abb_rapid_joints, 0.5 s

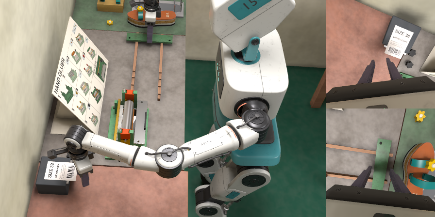R joints 100 83 -115 92 -90 74 11, 394 -522 43, 0 0 -100, -3 -100 0, 68. L joints 88 30 -86 49 -93 91 46, 618 301 116, 0 -1 -100, 46 -89 0, 43. Torso joints 358. Base. Camera 407 1136 1616, -4 -61 -79, -100 -1 5
T_ROB_R: MoveAbsJ [99.5,83.1,-115.2,92.5,-89.8,74.3,10.9], vmax, fine, tool0;
T_ROB_R: g_MoveTo 68.2;
T_ROB_L: MoveAbsJ [87.8,30.0,-86.4,48.6,-92.7,90.7,45.8], vmax, fine, tool0;
T_ROB_L: g_MoveTo 43.2;
Set_torso [357.7];
Set_base [0.0,0.0,0.0];

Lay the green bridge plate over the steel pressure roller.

T_ROB_R: MoveAbsJ [97.1,81.8,-116.6,91.4,-89.7,70.3,11.0], vmax, fine, tool0;
T_ROB_R: g_MoveTo 28.2;
T_ROB_L: MoveAbsJ [87.5,30.0,-86.5,48.6,-92.8,90.4,45.8], vmax, fine, tool0;
Set_torso [361.0];
Set_base [0.0,0.1,0.0];
